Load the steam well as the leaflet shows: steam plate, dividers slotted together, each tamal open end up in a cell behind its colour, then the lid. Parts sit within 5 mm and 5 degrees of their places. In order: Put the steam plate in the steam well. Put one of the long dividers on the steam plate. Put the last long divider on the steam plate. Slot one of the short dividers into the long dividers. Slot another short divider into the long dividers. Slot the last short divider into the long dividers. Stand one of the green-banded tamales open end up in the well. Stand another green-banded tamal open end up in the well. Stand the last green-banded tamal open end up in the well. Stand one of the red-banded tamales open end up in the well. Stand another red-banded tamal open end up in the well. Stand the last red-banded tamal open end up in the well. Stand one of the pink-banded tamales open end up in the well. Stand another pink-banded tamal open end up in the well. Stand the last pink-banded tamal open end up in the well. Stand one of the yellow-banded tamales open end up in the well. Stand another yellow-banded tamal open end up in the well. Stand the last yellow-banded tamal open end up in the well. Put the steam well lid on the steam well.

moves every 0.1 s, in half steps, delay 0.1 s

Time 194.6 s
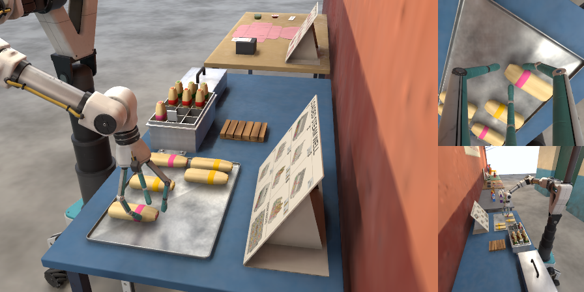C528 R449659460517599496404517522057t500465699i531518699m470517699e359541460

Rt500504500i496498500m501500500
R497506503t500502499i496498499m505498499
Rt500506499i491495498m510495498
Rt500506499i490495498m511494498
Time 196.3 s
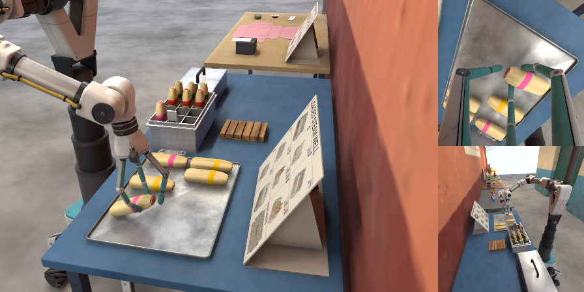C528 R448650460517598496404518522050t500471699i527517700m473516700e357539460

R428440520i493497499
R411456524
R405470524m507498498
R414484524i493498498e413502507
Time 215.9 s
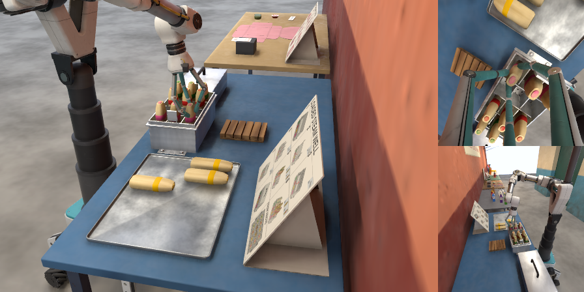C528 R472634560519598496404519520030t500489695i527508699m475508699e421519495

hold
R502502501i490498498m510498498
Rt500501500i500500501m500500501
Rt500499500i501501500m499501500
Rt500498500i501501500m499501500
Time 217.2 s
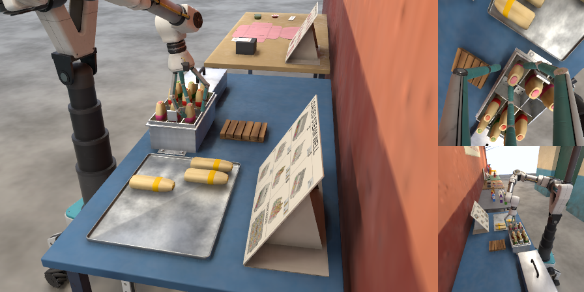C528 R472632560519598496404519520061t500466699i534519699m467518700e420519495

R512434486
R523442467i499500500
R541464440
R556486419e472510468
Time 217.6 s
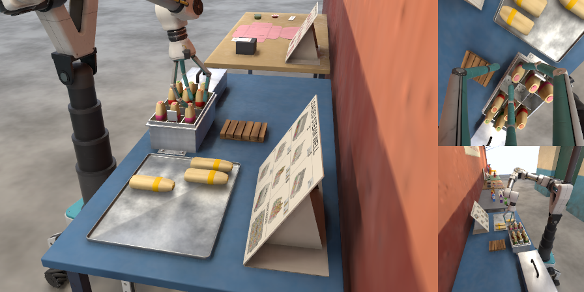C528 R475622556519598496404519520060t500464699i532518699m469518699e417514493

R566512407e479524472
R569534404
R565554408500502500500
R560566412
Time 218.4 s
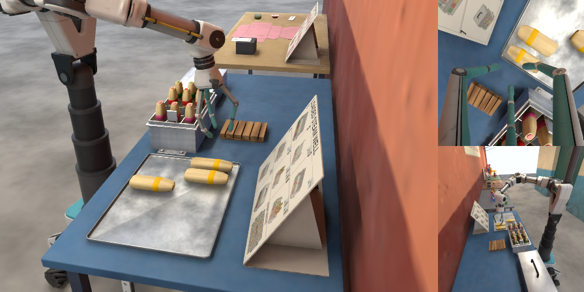C528 R496639525517598497404518521060t500464699i532518699m469518699e414530486

R533566455498500499500
R522546469
R510524485
hold
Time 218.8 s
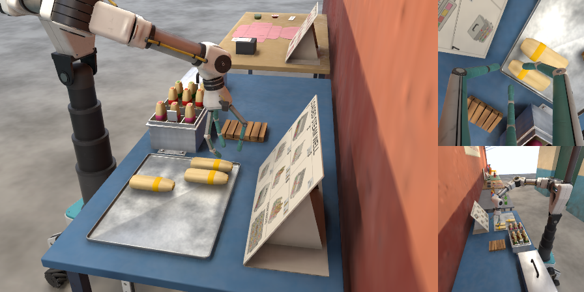C528 R501648519517598497404518521060t500464699i532518699m469518699e415537487

hold
hold
R497506503
R496516502499502502500
R494530500
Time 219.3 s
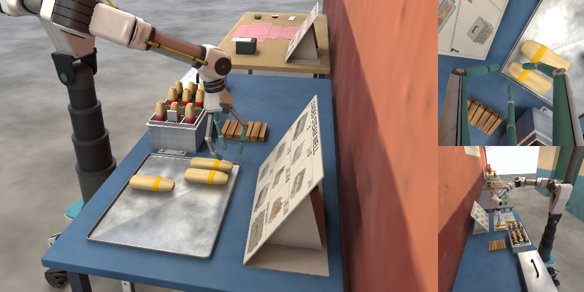C528 R501649518518598496404518521060t500464699i532518699m469518699e416538487

R494540500
R496546502
R496548502t500503500i498499500m502499500
R497540503t500505500i496498500m504498500
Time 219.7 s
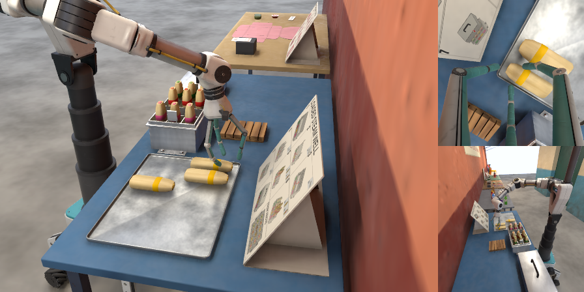C528 R500656518517598496404517522060t500464699i532518699m469518699e416542488

R499528502t500505500i496498500m504498500
R499516502t500504500i496498500m504498500
Rt500503499i495498499m504498499
Rt500506498i490495498m509495498
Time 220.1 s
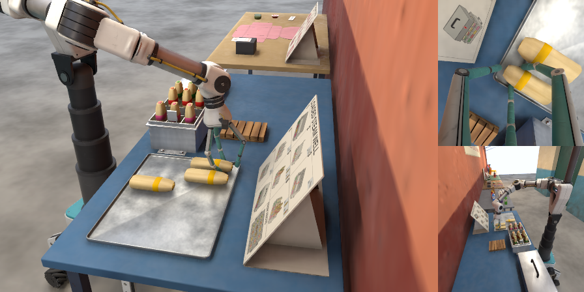C528 R500662518517598496404517522051t500470699i529516699m472516699e417546489

Rt500506498m510495497
Ri491496498m510496498
Rt500495502i498502501m502502501
hold
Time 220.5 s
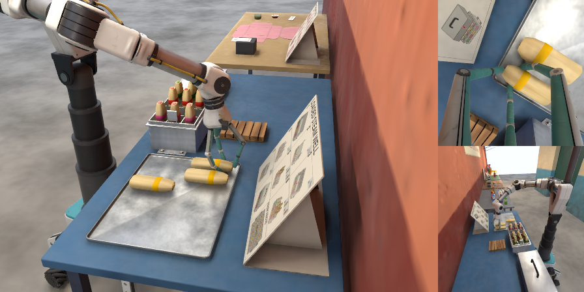C528 R500662518517598496404517522044t500476697i527513699m473513699e417546489

Rm503502501
Ri496501500
R497496503m504501500
R499484502i495501499m505501499
R500466503e498478496
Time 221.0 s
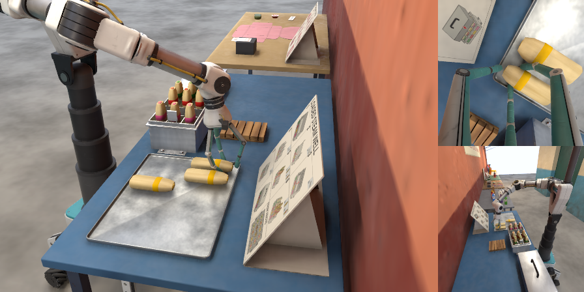C528 R500662518517598496404517522049t500470700i528515700m472515700e417546489

R500446503i495500499m506501499
R500432503i494499499
R490426505m506499499
R477426509i493498499m507499499
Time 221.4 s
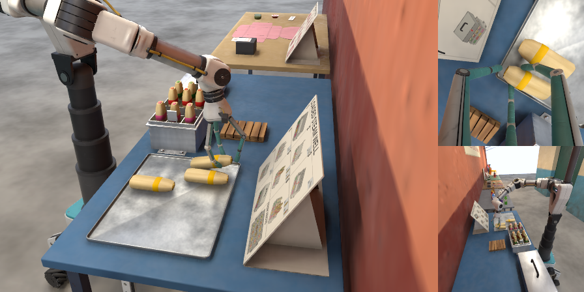C528 R500654517517598496404518522050t500470700i528516700m472517700e416539488

R453432515m507498499
R432440518i493498498
R419456521i492498498m507498498
R419470521m508498498
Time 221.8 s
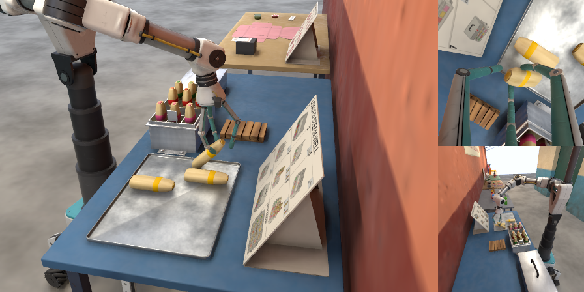C528 R494644519518598496404518522049t500470700i527516700m473516700e412532484

R428484520m508498498e464472474
R440492517t500503500i496500499m504499499
R461498512t500505500i498501500m501500500
R482500506t500505500i499501500
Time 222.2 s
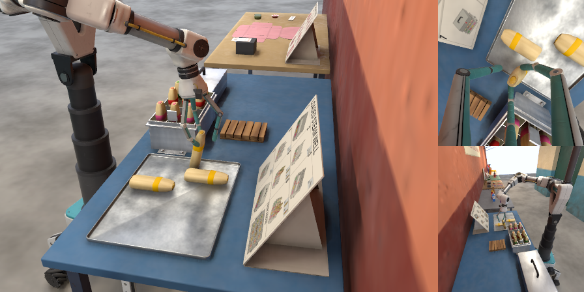C528 R482640522518598496404518522048t500471700i527515699m473515699e405527479

Rt500505500m501500500
Rt500502499i495498499m505498499
Rt500505498i490495498m510495498
Rt500505498i488494497m512494497
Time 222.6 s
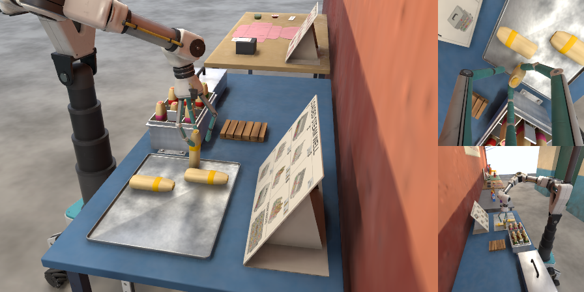C528 R480640522517598496404518522044t500478699i528515700m472515699e405526479

hold
hold
Rt500501500
Rm511498498
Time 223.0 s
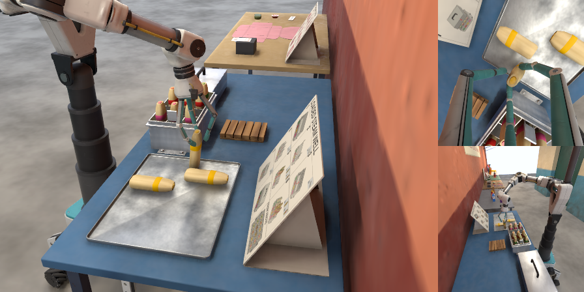C528 R480640522517598496404517522037t500483697i527511699m474511699e405526479

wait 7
R499484504t500502499i487497497m513497497
R499466504t500506498i481493495m519494495
R499434507t500506498i480493495m520493495
R495406512
R489386522i480495495m519495495
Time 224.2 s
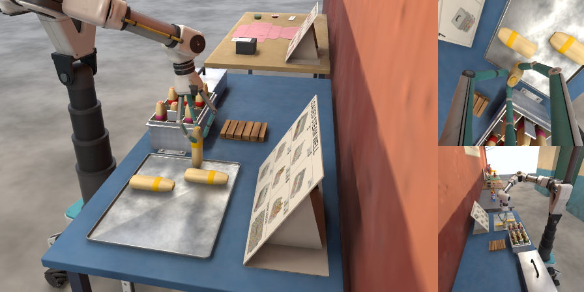C528 R480636523517598496404518522032t500489695i526509699m474509699e404524478

R483378535
R476380553e484434507
R468386568e490436512
R462396581e497434521
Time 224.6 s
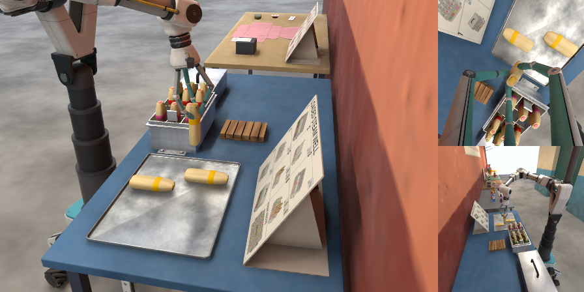C528 R478617527518598496404518522031t500489695i526508699m474508699e400514478

R456408591
R452422599
R449434606
R448448610500500500500
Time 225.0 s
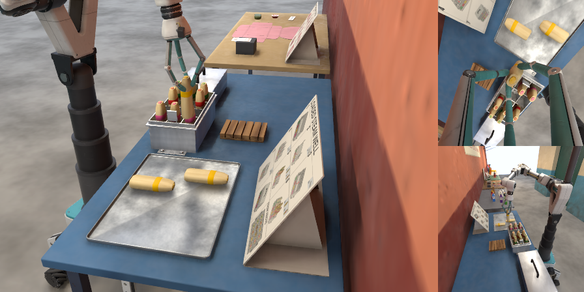C528 R471601541518598496404518522031t500489695i526508699m474508699e401503483

R444460615
R443476619
R443494619e545468562
R444520615500500500500e554478570
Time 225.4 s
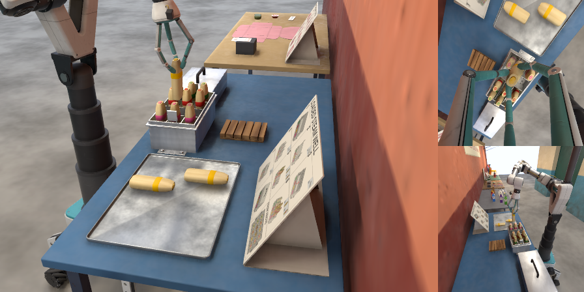C528 R462594560518598495404519522030t500489695i526508699m474508699e406496491

R449544606e560492572
R460568584e560514562
R471582562e556530548
R480576536e542534531
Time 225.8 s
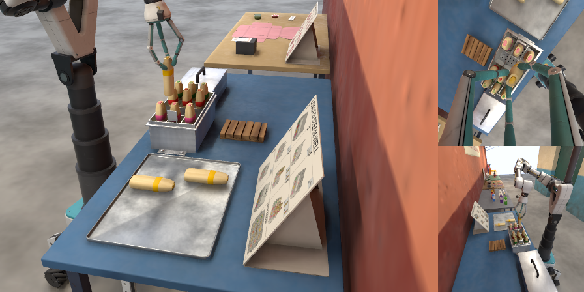C528 R454600578518598495404519522031t500489695i526508699m474508699e416493504

R489558519e527528515
R495532506
R497512503
hold
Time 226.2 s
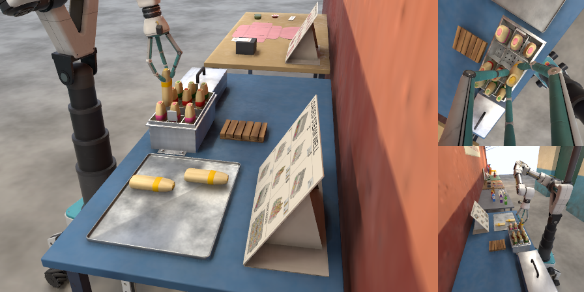C528 R451611582518598495404518522031t500489695i526508699m474508699e422498509

hold
R495524503501498498500
R490552505
R490584505
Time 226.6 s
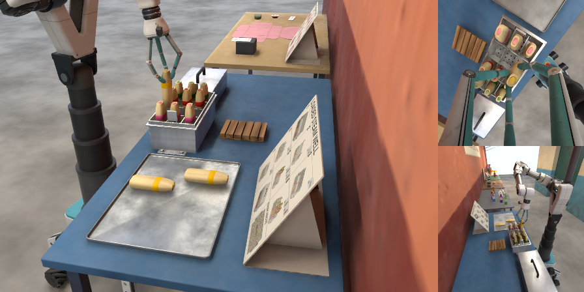C528 R451612582518598496404519522030t500489695i526508699m474508699e423499509

R495596506
R499590504e531552516
R500576503
R499550502
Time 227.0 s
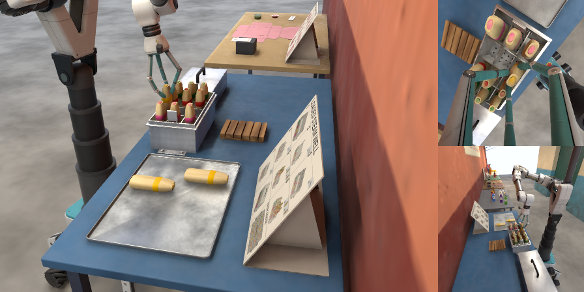C528 R450627582518598496404519521030t500489695i526508699m474508699e428508511

R497530503
R497514503
hold
hold
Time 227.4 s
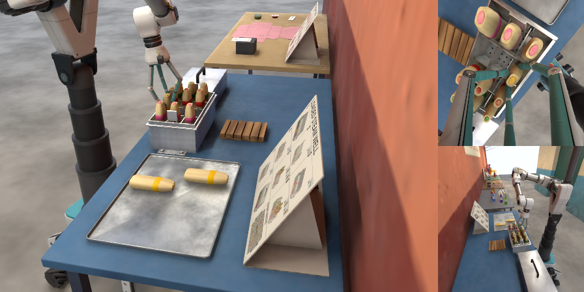C528 R450634582519598496404519521031t500489695i526508699m474507699e430512513

hold
R502502501i485497497m515497497
Ri495499499m505499499
R502500501t500499500i501500500m500501500
R502500501i501501500m499501500
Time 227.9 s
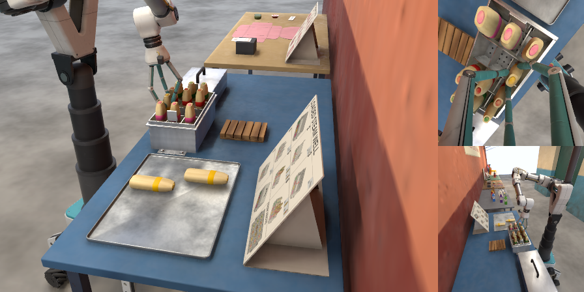C528 R450634582519598496404519521032t500489695i527507698m473507699e430512513

Rt500498500i501502500m499501500
Rt500497500i501502500m499502500
Rt500491501i504504500m496504500
R500496503t500483503i507509501m493510501
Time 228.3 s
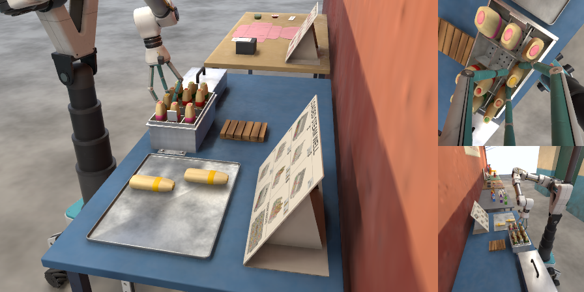C528 R451634582519598496404519521038t500486695i529509699m471509699e430512513

R500484503t500484503i504508501m495509501
R500468503t500491502i499504500m501504500
R499448502t500494501i499502500m500502500
R501436496t500495501i499501500m501501500
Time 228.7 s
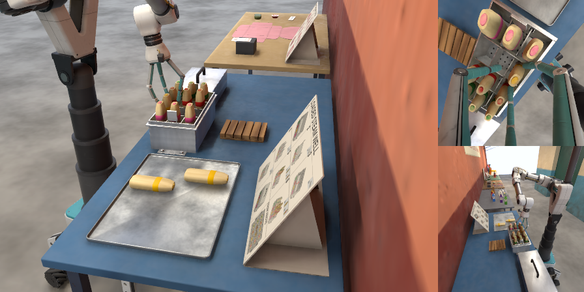C528 R451632582519598496404519521058t500468699i533518699m467518699e430511512

R512432476i499500500m501500500
R527436452e452464446
R545446423e441474431
R556458403m501500500
